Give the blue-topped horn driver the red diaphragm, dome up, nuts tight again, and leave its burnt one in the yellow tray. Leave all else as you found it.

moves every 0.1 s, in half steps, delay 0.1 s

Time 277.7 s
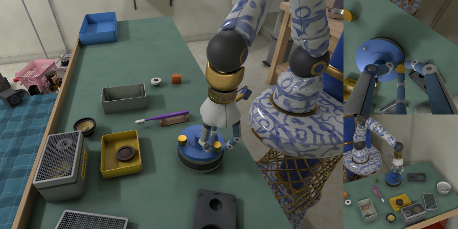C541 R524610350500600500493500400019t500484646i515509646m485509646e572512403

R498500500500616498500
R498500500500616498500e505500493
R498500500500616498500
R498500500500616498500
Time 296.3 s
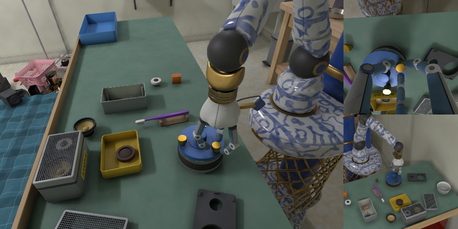C541 R524610350500600500482500402030t500477646i520511646m480512647e573512403

R500500500498384502500
R500500502500384502500
R500500500500386502500
R500500500500386502500
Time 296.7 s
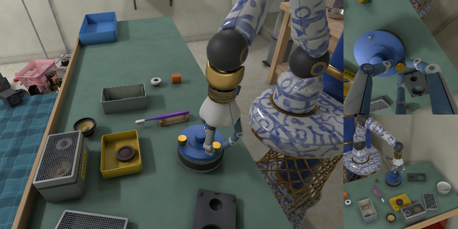C541 R524610350500600500563500422030t500477646i520511646m480512647e570513406

R500500500500386500500e477508521
R500502500500386500500
R500504502498386502500
R502504500498392502500
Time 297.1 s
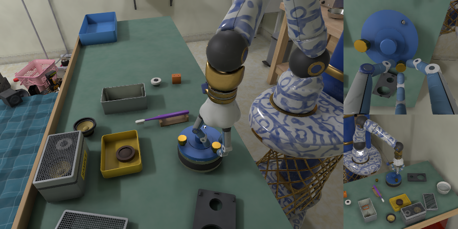C541 R524610350500600500600500496030t500477646i520511646m480512647e565515410

R500502500500432500500
R498502500500476500500
R500500500
hold
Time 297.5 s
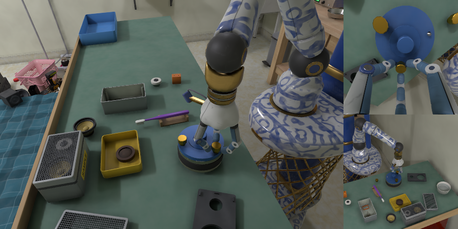C541 R524611350500600500593500536030t500477646i520511646m480512647e563516412

Rt500502501i499499501m502498500
Rt500504501i497498501m504497500
R500500500500502500500t500505500i496498500
Rt500506500i495497500m505498500
